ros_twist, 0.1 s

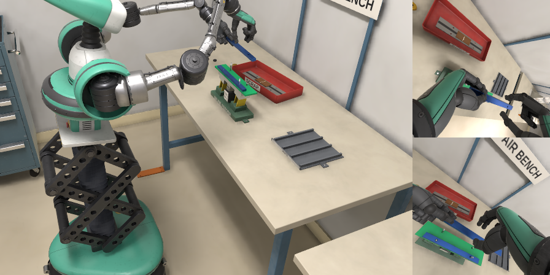R 644 -12 1169, 0 1 -100, 100 -1 0, 32, tips 15 23 124, 24 70 125, 6 70 125, -10 40 66, -22 39 60. L 646 71 1137, -2 -99 -17, -60 -13 79, 0, tips 15 -41 123, 23 -52 125, 6 -57 125, -10 -43 56, -22 -42 51. Base. Camera -112 -1315 1750, 34 74 -58, 91 -41 2

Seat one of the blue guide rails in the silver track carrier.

right_twist: {linear: {x: -0.004, y: 0.006, z: -0.037}, angular: {x: -0.03, y: 0.03, z: 0.00}}
right_gripper: {position: 0.032}
right_thumb: {thumb_x: 0.000, thumb_y: 0.000, thumb_z: 0.000}
right_index: {index_x: 0.000, index_y: 0.000, index_z: 0.000}
right_middle: {middle_x: 0.000, middle_y: 0.000, middle_z: 0.000}
right_ring: {ring_x: 0.000, ring_y: 0.000, ring_z: 0.000}
right_little: {little_x: 0.000, little_y: 0.000, little_z: 0.000}
left_twist: {linear: {x: -0.001, y: 0.003, z: -0.001}, angular: {x: -0.03, y: 0.17, z: 0.03}}
left_gripper: {position: 0.000}
left_thumb: {thumb_x: 0.000, thumb_y: 0.000, thumb_z: 0.000}
left_index: {index_x: 0.000, index_y: 0.000, index_z: 0.000}
left_middle: {middle_x: 0.000, middle_y: 0.000, middle_z: 0.000}
left_ring: {ring_x: 0.000, ring_y: 0.000, ring_z: 0.000}
left_little: {little_x: 0.000, little_y: 0.000, little_z: 0.000}
cmd_vel: {linear: {x: 0.000, y: 0.000}, angular: {z: 0.00}}
